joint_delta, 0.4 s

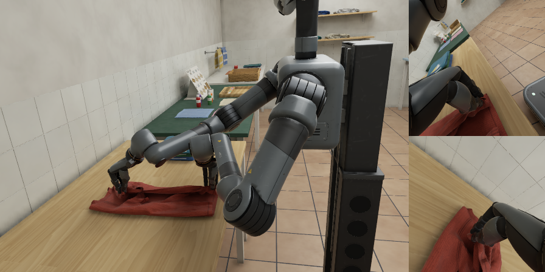R joints 57 -1 -56 53 8 -70 73, 682 100 65, 6 -1 -100, 99 -12 6, 0, tips 14 38 124, 24 49 124, 6 53 125, -13 48 121. L joints 21 45 -55 132 52 -63 -14, 360 -4 46, 0 -1 -100, -8 100 0, 0, tips 14 -35 124, 24 -49 124, 6 -51 124, -13 -47 121. Torso joints 668. Base. Camera 132 970 586, 23 -92 -33, -97 -22 -7

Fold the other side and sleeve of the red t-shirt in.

R522485466460518511543500t509540480i498478489m500488494r500500500 L496505500498501506493501t507463482i498521488m500510495r500500500 T499 B500500500
